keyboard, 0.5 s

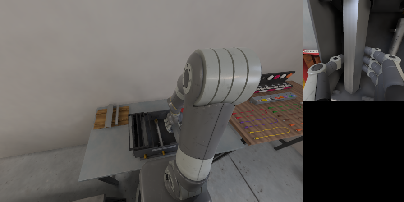R 184 701 407, 16 99 3, -97 16 -17, 50, tips 0 -37 175, 30 36 178, 0 36 178, -30 36 178. Base. Camera 788, 0 72 70, 100 0 0

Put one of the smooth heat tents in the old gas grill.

> f5 z8 thumb 0 -30 8 index 0 19 4 middle 0 18 3 ring 0 19 3
